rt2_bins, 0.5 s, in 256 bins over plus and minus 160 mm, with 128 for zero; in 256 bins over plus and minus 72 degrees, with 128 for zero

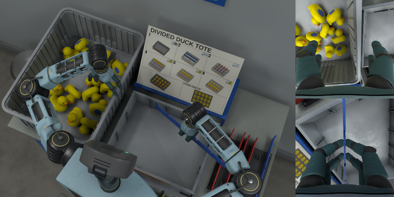R 432 -111 167, 0 -1 -100, -98 22 0, 0, tips 19 -7 130, 19 6 131, -19 7 131, -19 -6 131. L 410 291 255, 0 0 -100, 0 -100 0, 112, tips 19 66 131, 19 -66 131, -19 -66 131, -19 66 131. Base. Camera -103 -261 1699, 34 23 -91, 53 -85 -1

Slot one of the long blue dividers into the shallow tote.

0 122 189 118 128 128 156 255 128 128 128 128 128 128 128 128 128 128 128 128 128 129 128 128 128 128 0 128 128 128 128 128 128 128 128 128 128 128 128 128 128 128
